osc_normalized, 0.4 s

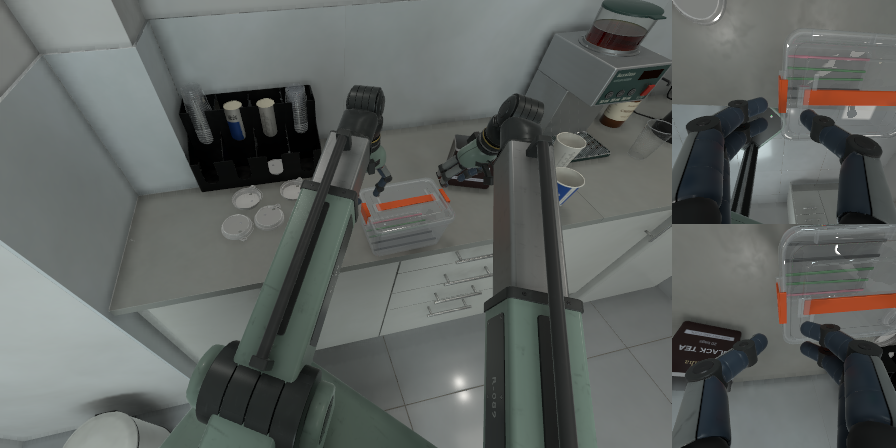R 704 116 197, 17 31 -94, -74 67 8, 33, tips 0 -26 145, 12 25 147, -12 25 147. L 537 279 193, 6 -6 -100, 72 -69 9, 33, tips 0 25 145, 12 -24 147, -12 -24 147. Camera 25 42 747, 54 34 -77, 54 -84 0

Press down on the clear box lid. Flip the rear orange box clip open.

[0.057, 0.009, -0.196, 0.000, 0.000, 0.000, 0.47, 0.000, 0.000, 0.000, 0.000, 0.000, 0.000, 0.000, 0.000, 0.000, -0.018, 0.029, -0.196, 0.000, 0.000, 0.000, 0.48, 0.000, 0.000, 0.000, 0.000, 0.000, 0.000, 0.000, 0.000, 0.000]
